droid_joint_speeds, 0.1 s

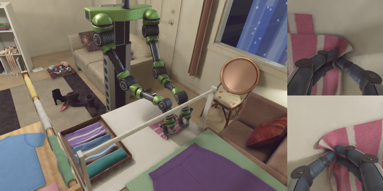R joints -13 36 59 -12 -57 -159, 733 -70 23, -1 0 -100, -100 8 1, 0, tips 0 -7 147, 12 8 147, -12 10 147. L joints -15 37 57 -13 -57 -162, 733 87 22, -1 0 -100, 100 1 -1, 0, tips 0 10 146, 12 -4 148, -12 -5 148. Torso joints 551. Base. Camera 1304 -770 1004, -63 50 -59, 60 80 5

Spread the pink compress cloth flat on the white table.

[0.01, 0.06, -0.07, 0.00, 0.05, 0.00, 1.00, 0.000, 0.000, 0.000, 0.000, 0.000, 0.000, 0.000, 0.000, 0.000, -0.02, 0.08, -0.15, -0.13, 0.17, 0.07, 1.00, 0.000, 0.000, 0.000, 0.000, 0.000, 0.000, 0.000, 0.000, 0.000, 0.000, 0.000, 0.000, 0.00]
